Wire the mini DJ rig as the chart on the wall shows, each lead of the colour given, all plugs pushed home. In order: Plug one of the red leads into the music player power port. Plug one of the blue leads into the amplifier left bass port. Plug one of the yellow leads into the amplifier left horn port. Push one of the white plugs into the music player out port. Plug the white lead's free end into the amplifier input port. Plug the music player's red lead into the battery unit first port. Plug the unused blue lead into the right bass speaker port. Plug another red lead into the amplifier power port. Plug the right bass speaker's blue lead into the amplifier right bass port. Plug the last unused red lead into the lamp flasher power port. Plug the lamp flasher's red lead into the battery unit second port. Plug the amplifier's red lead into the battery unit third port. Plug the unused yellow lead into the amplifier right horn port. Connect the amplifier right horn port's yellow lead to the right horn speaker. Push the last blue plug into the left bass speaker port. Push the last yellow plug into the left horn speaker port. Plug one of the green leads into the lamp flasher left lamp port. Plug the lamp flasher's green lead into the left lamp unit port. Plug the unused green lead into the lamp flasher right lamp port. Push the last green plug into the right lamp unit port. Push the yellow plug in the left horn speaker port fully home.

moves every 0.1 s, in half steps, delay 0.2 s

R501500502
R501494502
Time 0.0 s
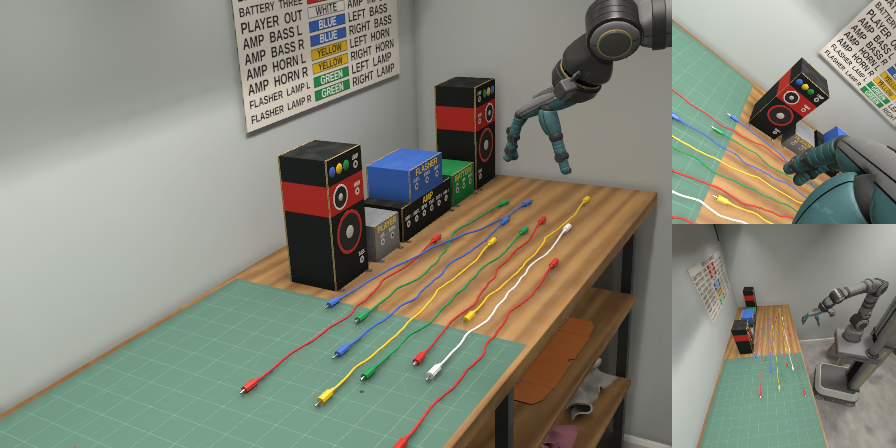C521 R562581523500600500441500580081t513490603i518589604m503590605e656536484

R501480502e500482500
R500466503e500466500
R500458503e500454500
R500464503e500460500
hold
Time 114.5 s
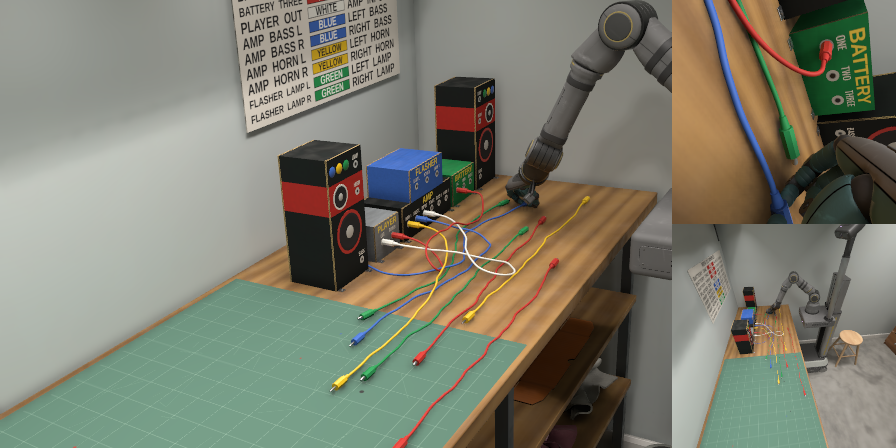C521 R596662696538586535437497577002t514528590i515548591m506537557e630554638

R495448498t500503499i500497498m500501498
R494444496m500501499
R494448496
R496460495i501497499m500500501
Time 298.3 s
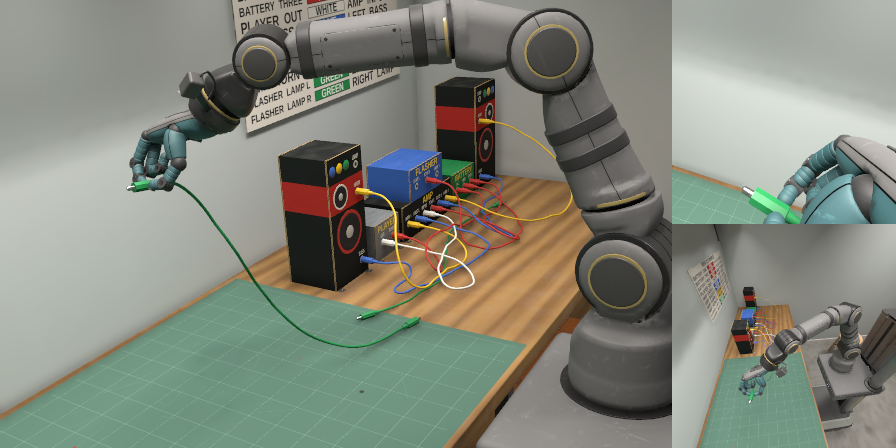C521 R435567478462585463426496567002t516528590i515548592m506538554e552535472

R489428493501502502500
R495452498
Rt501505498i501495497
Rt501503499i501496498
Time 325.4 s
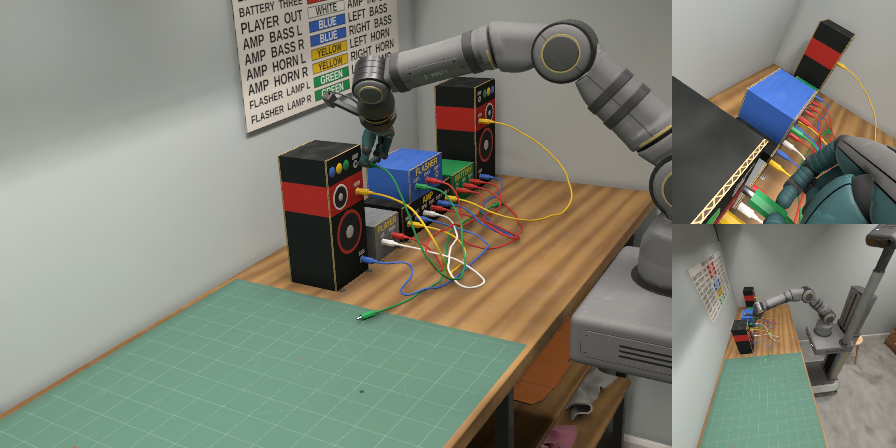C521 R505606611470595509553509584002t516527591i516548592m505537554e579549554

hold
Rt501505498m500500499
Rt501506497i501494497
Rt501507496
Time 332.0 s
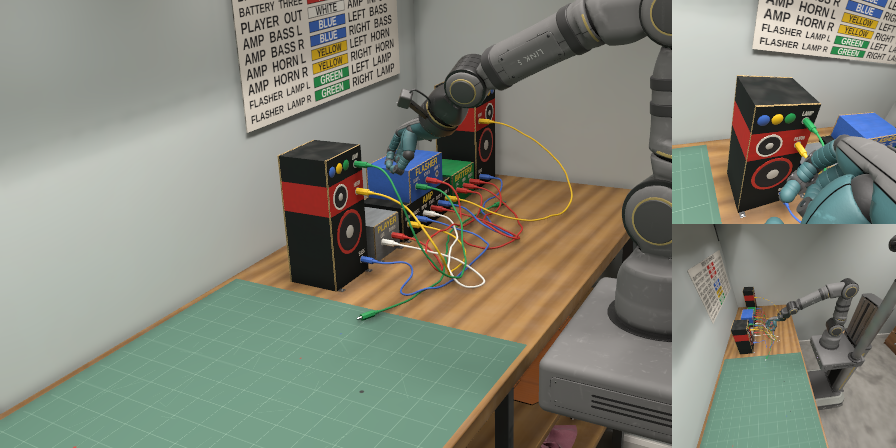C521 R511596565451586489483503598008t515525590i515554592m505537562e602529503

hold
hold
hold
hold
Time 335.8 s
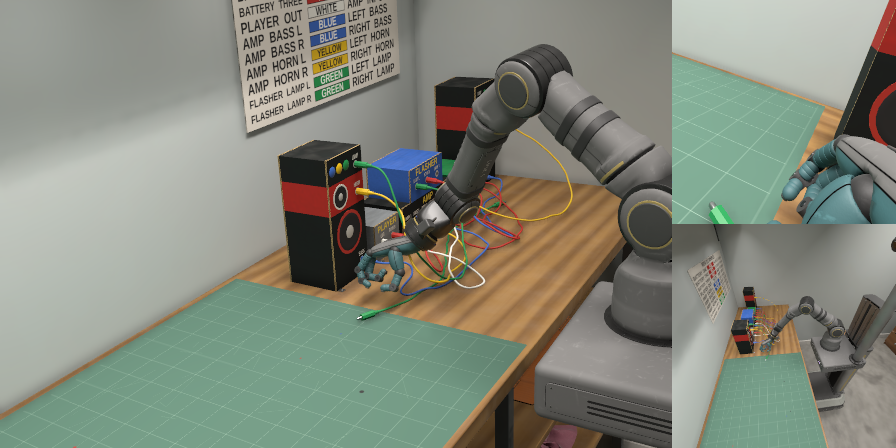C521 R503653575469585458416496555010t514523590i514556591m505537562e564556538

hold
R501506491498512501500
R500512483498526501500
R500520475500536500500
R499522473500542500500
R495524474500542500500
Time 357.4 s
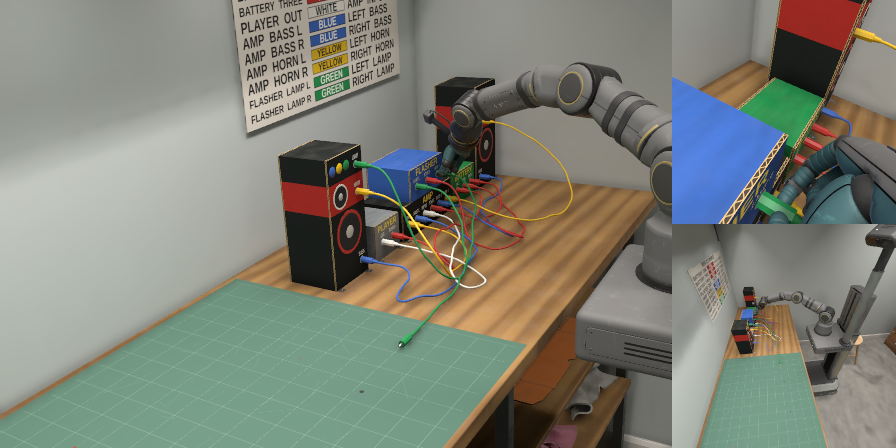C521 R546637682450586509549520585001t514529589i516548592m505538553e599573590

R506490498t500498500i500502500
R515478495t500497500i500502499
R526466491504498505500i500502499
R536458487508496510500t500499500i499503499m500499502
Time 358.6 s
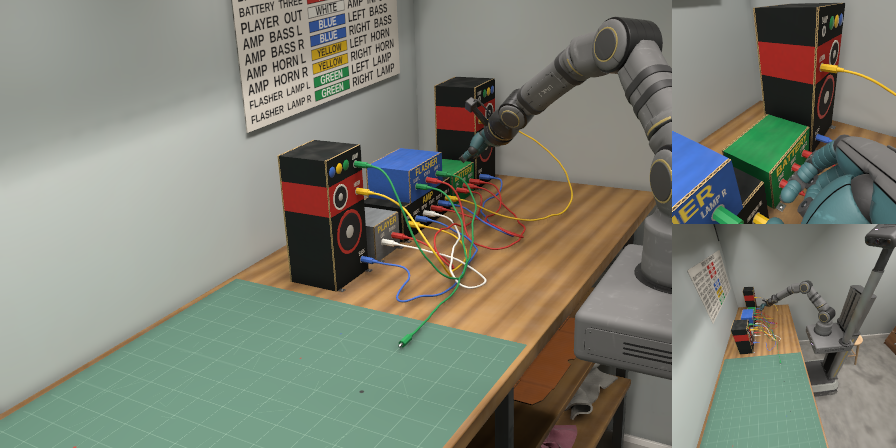C521 R558626678430570518536512593007t514525591i515554592m505537561e613553583

R549494470537476525500e541502507
R547496471536472517500
R545496471530468500500
R543496472519466483500
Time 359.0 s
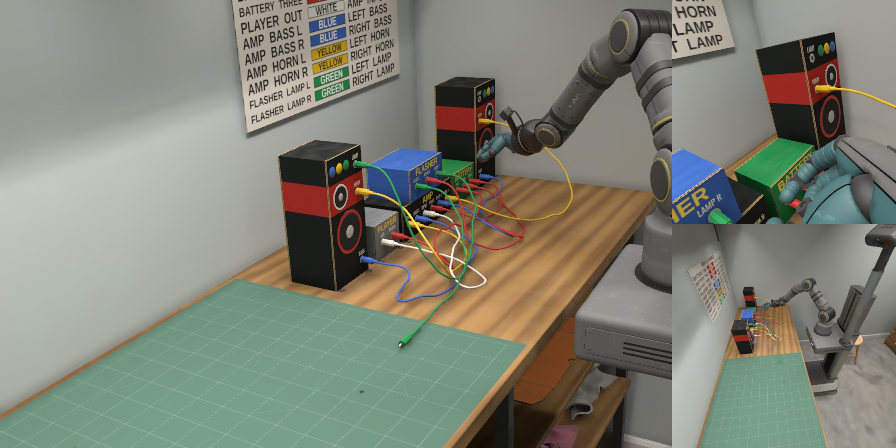C521 R565624673418553520523499597007t514525591i515553592m505536562e618551582

R543498472506468470500
R543500472497472461500
R541502473489476457500
R542502475486478454500
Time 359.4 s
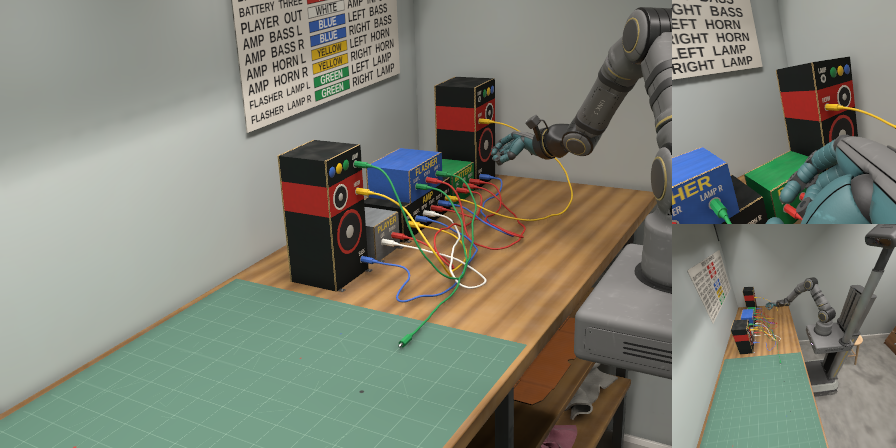C521 R572624668417554513506486599007t514525591i515553592m505536562e623550581

R540502475481480454500
R542504475480480454500
R540504475478480457500
R536506477479482459500
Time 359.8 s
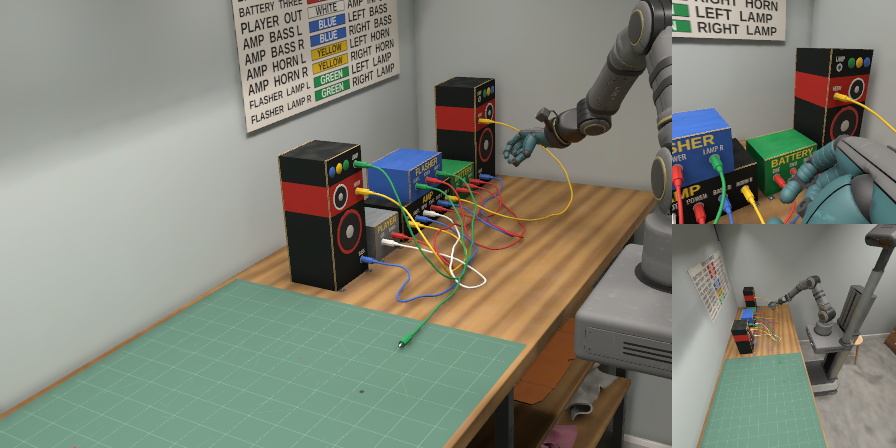C521 R579625663431572499490493599007t514525591i515553592m505536562e623546577

R526506482485488469500
hold
hold
R502500499
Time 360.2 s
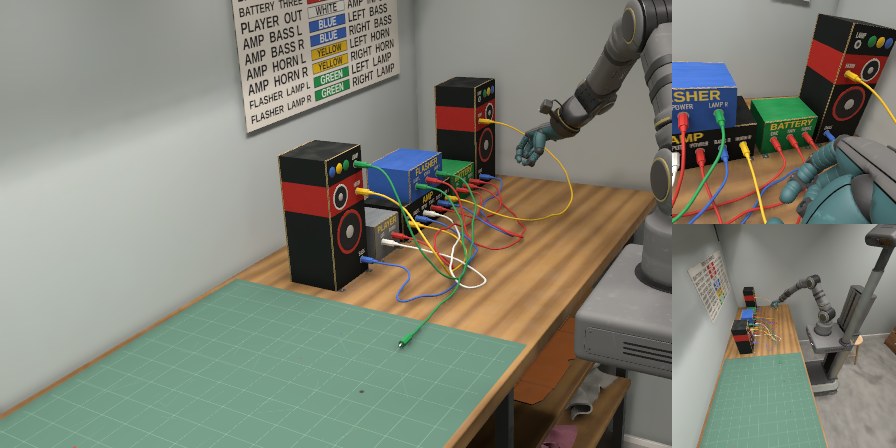C521 R586626659449585484481507598007t514525591i515553592m505536562e619544575

hold
hold
B500496500
B500486500
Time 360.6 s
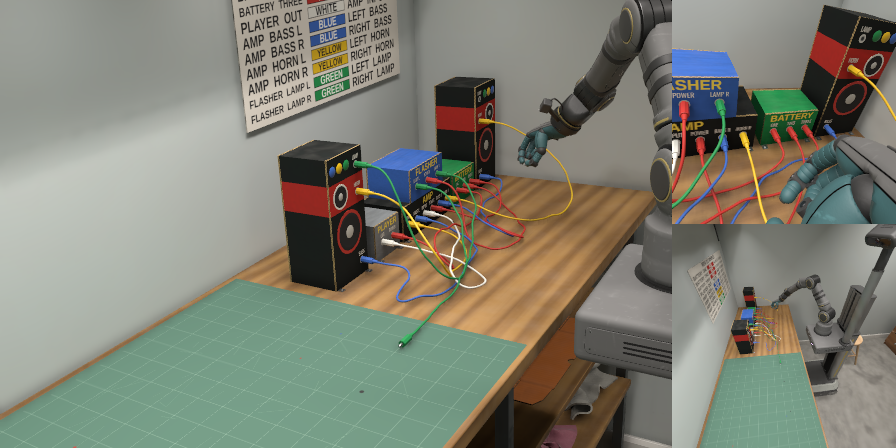C521 R587626659452586483480509598007t514525591i515553592m505536562e619544575

B500472500
B500458500
B499447500
B499441500
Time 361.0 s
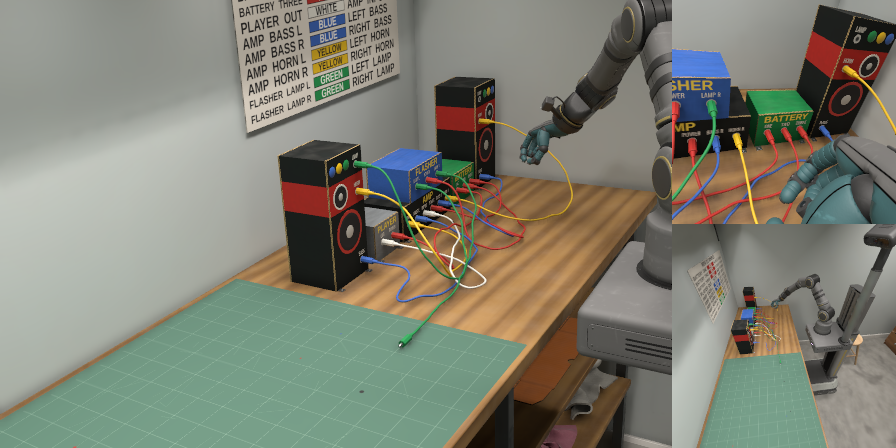C521 R588626661452586483480508598007t514525591i515553592m505536562e622544580

B500438500
B500440500
B500446500
B500456500
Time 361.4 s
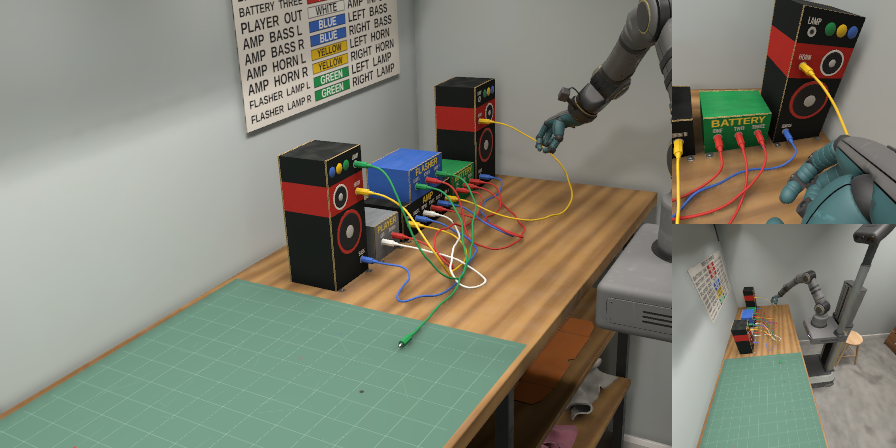C521 R603626683452586483480508598007t514525591i515553592m505536562e635544599

B500469500
B500484500
hold
hold
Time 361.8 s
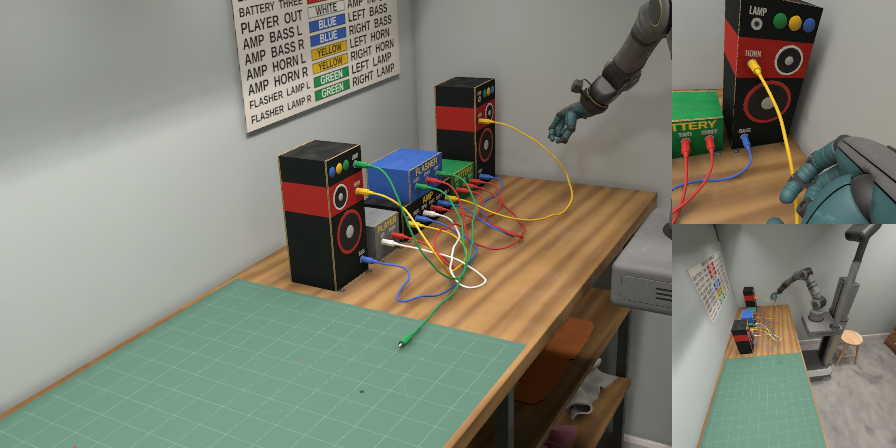C521 R613627700452586482480509598007t514525591i515553592m505536562e645544615

hold
hold
hold
hold
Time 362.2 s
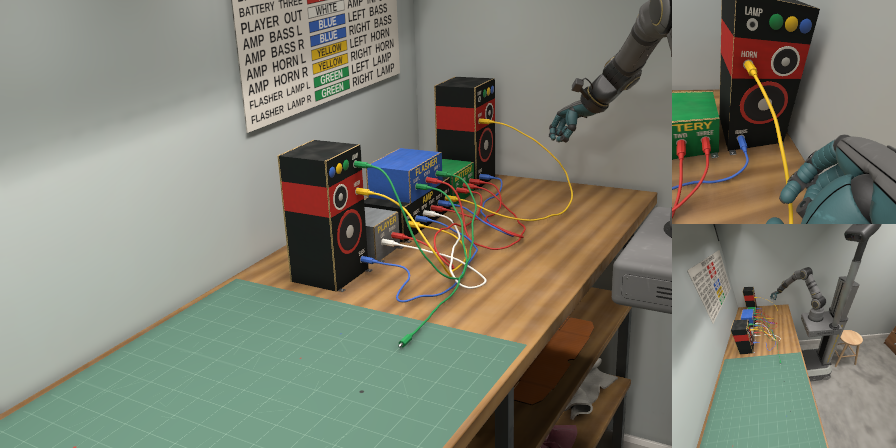C521 R613626700452586483480509598007t514525591i515553592m505536562e645544616

R491500486501498497500t500498500i500502500
R481502471502496495500
R467504448504494492500
R454506431503492490500
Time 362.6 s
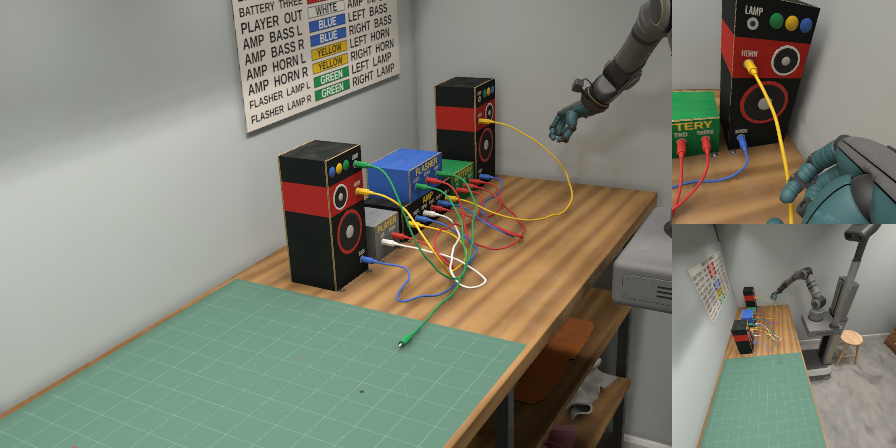C521 R613626699453586483480508598008t514525591i515554592m505536562e645544616

R441508411504488488500
R431510395505486483500
R424512381507484483500
R419512374506482481500
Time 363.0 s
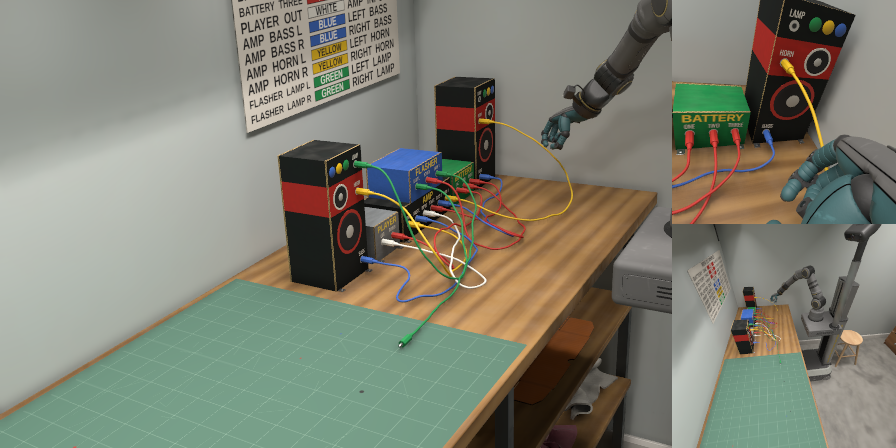C521 R607627690457589483476507597009t514524591i515555592m505536562e644540610

R419512372504480482500
R418514370504480482500
R419514372502480482500
R419514372503480484500
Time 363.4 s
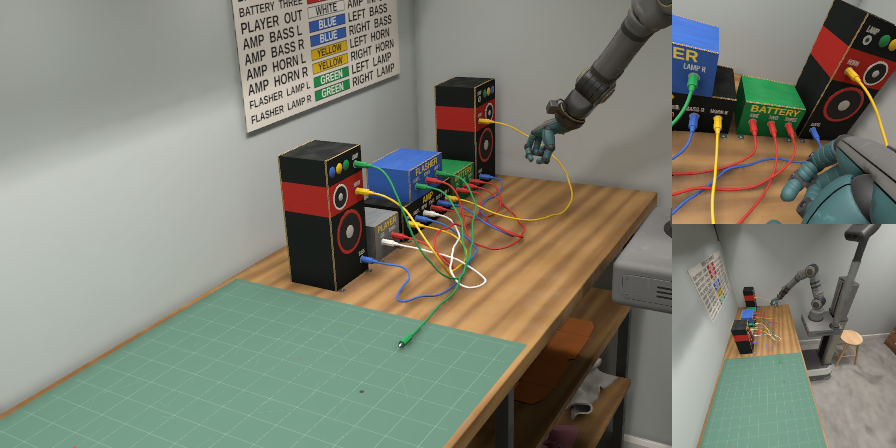C521 R593629668469593482467507594010t514524591i515555592m505536562e641534599

R419514372501478485500
R419514372500476487500
R417514373499476490500
R419516372497476492500
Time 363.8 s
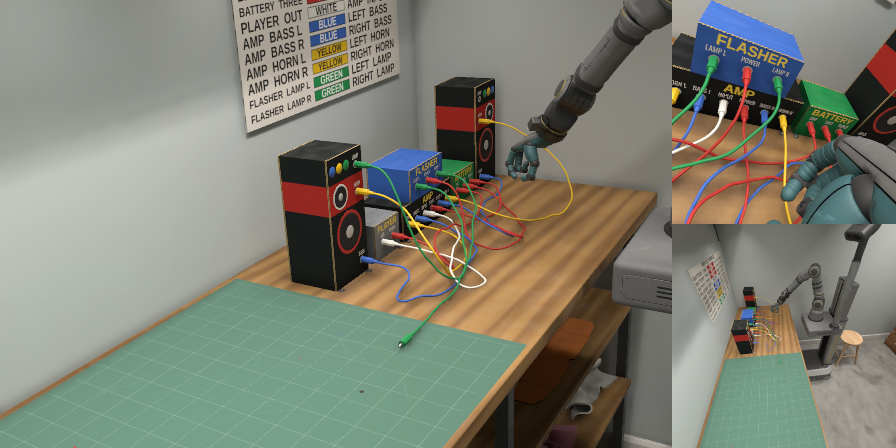C521 R581632648480596481457509590010t514524591i515555592m505536562e639532590

R417516373497474497500
R419516372496474499500
R419516372493474505500
R420516369492476507500
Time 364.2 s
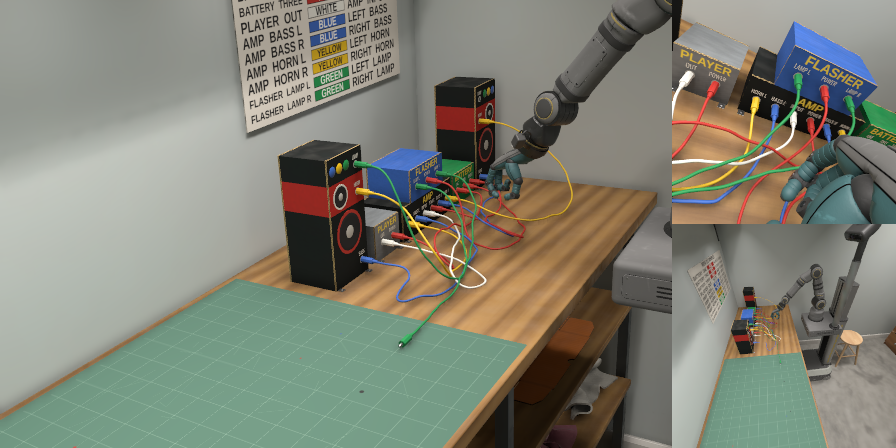C521 R568635628486597478446511583010t514524591i515555592m505536562e635531584

R420516369491478510500
R420516369492478513500
R422518371493480515500
R423520372491480518500
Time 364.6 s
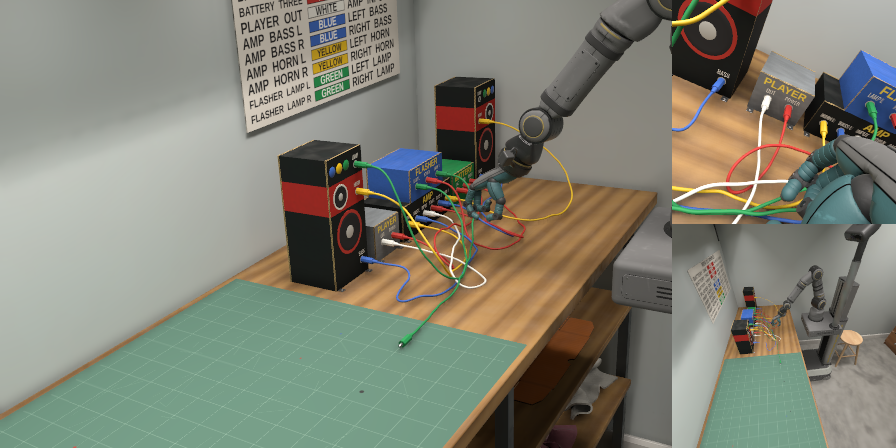C521 R555637607486595473435512575010t514524591i515555592m505536562e630532580

R423520372491482518500
R423522372491482518500
R421522373492482520500
R423526372492482520500
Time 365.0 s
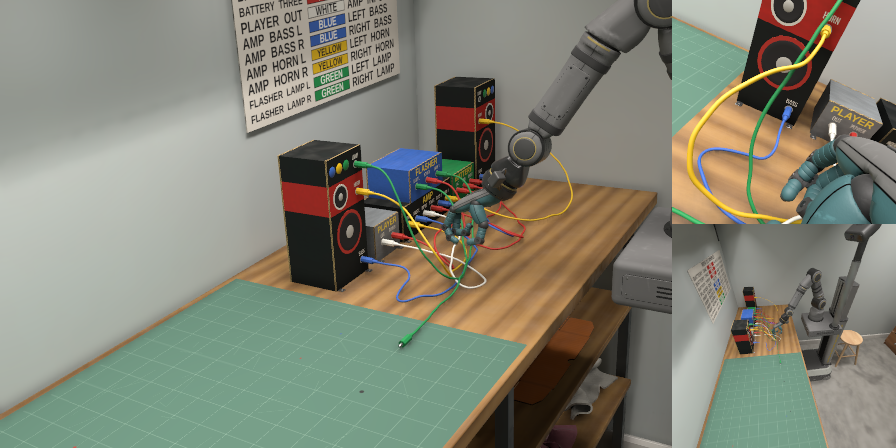C521 R543641587481593467427509567010t514524591i515555592m505536562e623535578

R424530376492484520500
R428534381492484520500
R435536394494486519500
R445538409495488517500
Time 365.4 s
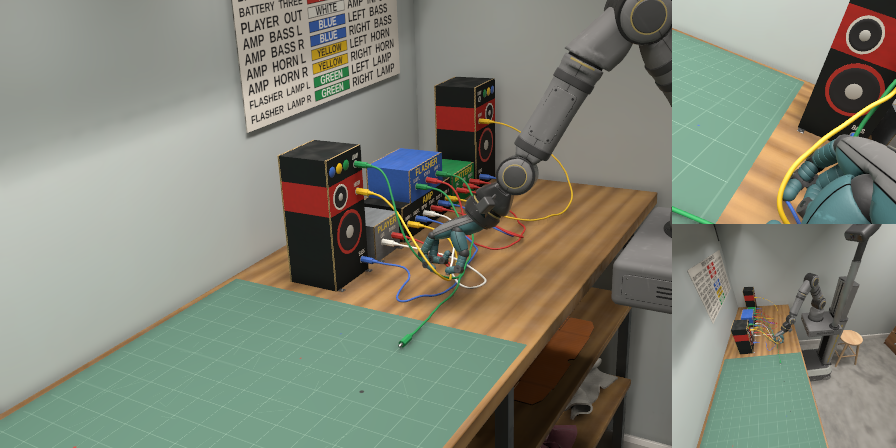C521 R530645567475589462420504560010t514523591i515556592m505536562e613540574

R458538430496492514500
R472536446497492510500i500499499
R486528460
Ri501495499
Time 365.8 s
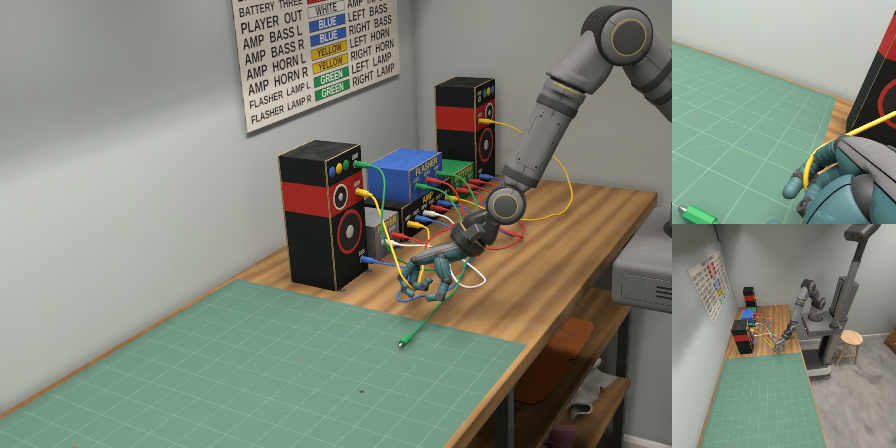C521 R521650555469585458417498556012t514523591i514559592m505537563e604547571

hold
R504512475i501492500m500498498
Ri501491499
Ri501490499m500498497
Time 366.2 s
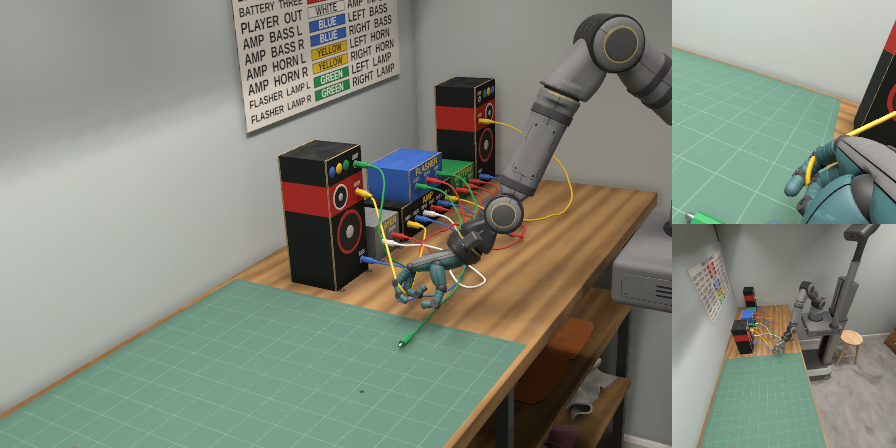C521 R519652553467584457417497556013t514523591i514561592m505538564e601550571

Ri501490499
Ri501490499m500498497
Ri502490499m500497497
Ri502490498
Ri502490498
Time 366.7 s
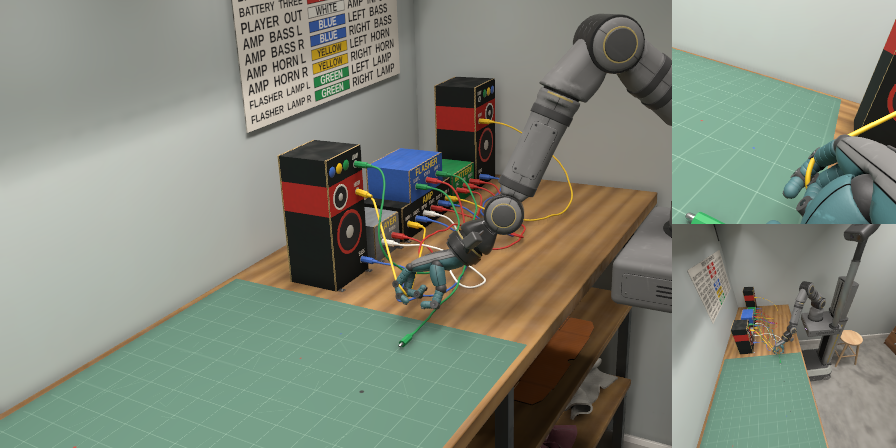C521 R519652553467584457417496556012t514523591i514558592m505538563e601550571

Ri502490498
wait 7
Ri501492499
hold
hold
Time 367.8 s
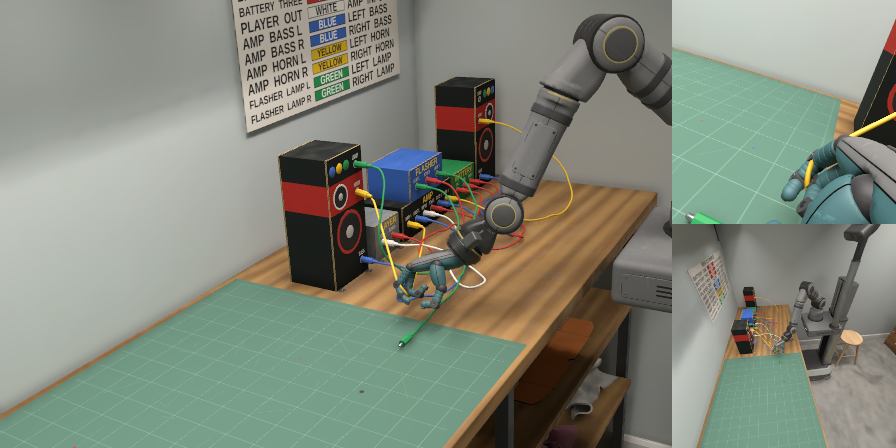C521 R519652553467584457417496556010t514523591i514555591m505536562e601550571

R497524463m500499499
R488538453
R481554441
R478562433
R484562431
R500500494500500500500
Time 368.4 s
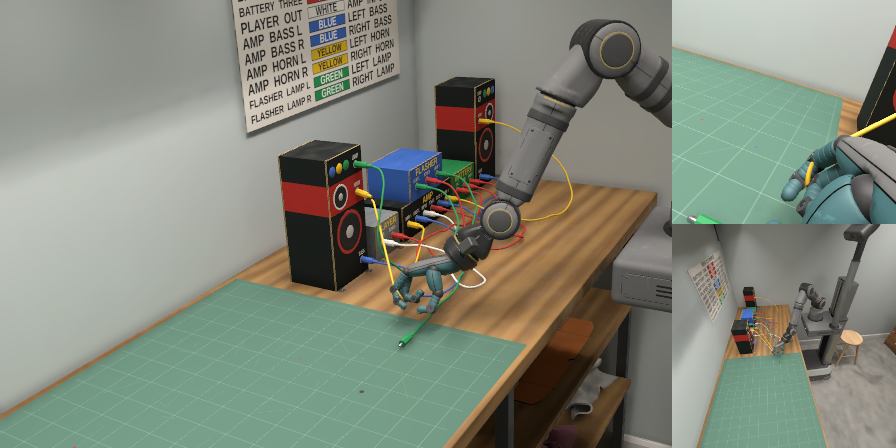C521 R517653553466584457418496557010t514523591i514556592m505537563e598553570

R497486516i500499499m500497496
Ri499506501m500500499
Ri499507501m500501501
hold
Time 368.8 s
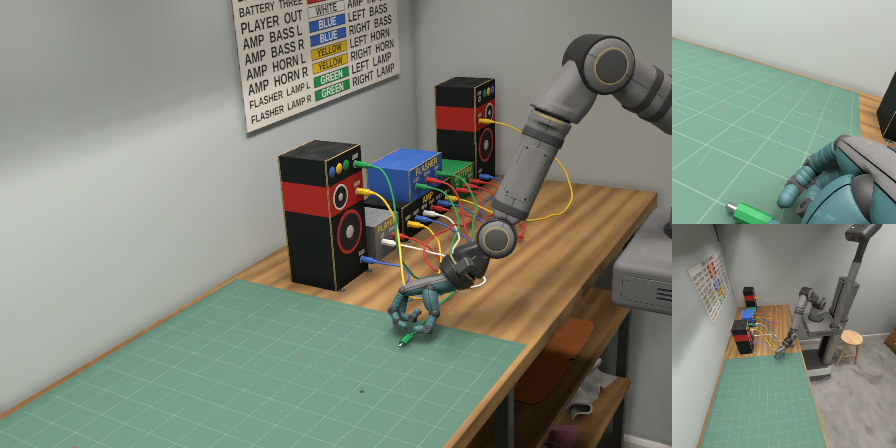C521 R515658547467584457418496557006t514523591i515548590m505535561e596556568

R501500504502500499500t500501500i500499500
R501498496t500505500i500495500
R502498480502500499500
R501508472502500499500i500495500
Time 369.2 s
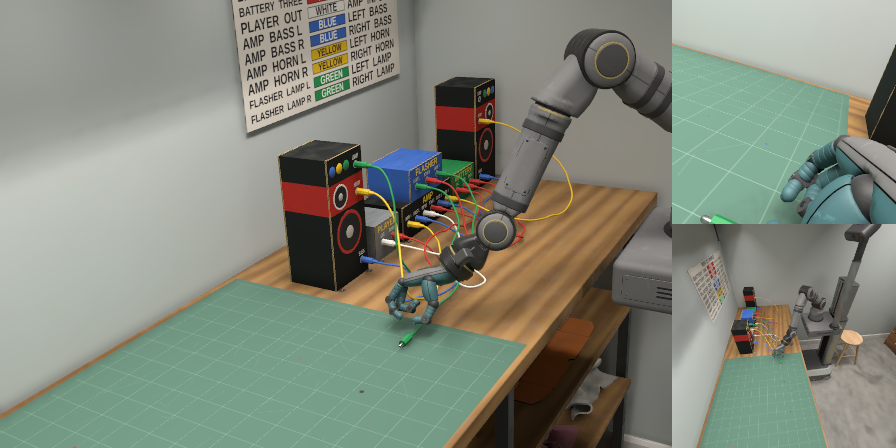C521 R515657550466584457418496557009t514524591i515554591m505536562e597555569

R502522470503500497500t500502500i500495500
R501532478i500495500
R502530487t500498500i500499500
R501522497t500492500i499511500
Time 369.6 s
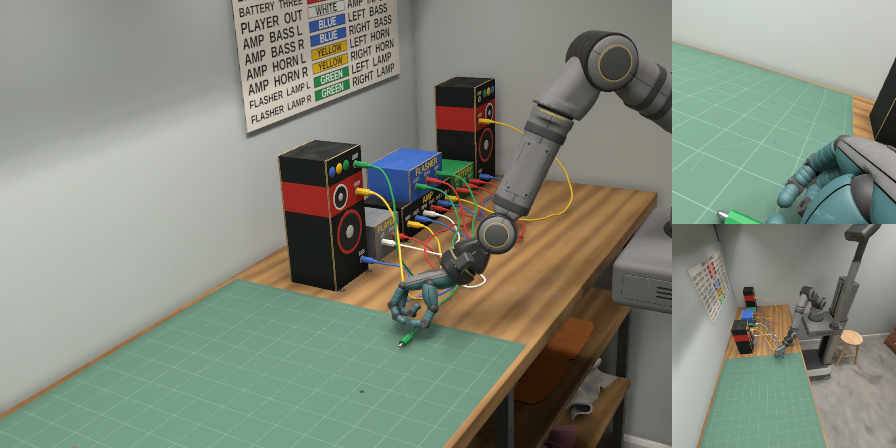C521 R515657547466584458418496557002t514528591i515549592m505536562e596556566

R502512499
Ri499510500
hold
R501500502i500501500
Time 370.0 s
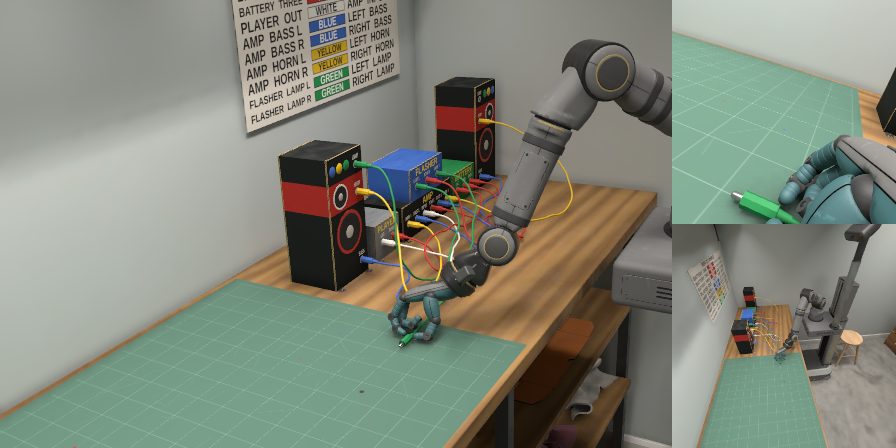C521 R515662545467585459418496557010t514523591i515554592m505536562e595559564

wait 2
Rt500501500i500498500
R501490502i500498499
R502476506t500505499i501495498m500500499
R509458514t500508497i501493497m500500497
R520448527t500508497i501493497
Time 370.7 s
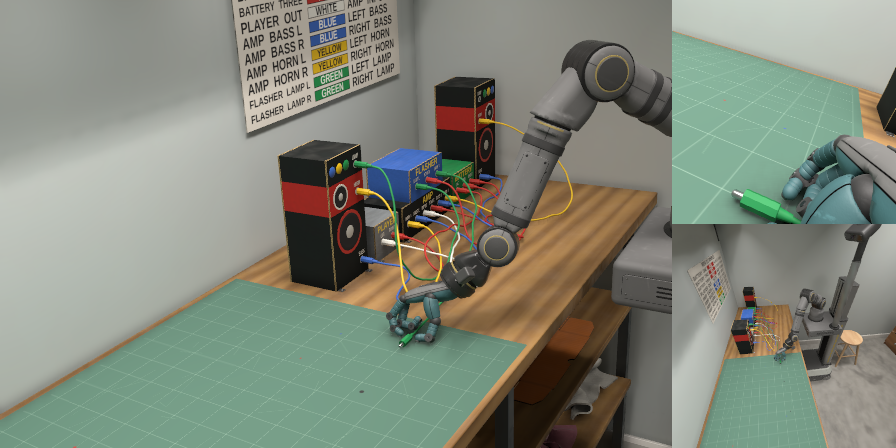C521 R515662545467585459418496557012t515522591i514556591m505536562e595559564

R528454537t500498501i499502502m500500501
R532468542m500500502
R525482534i499505502
R516492522m500500501
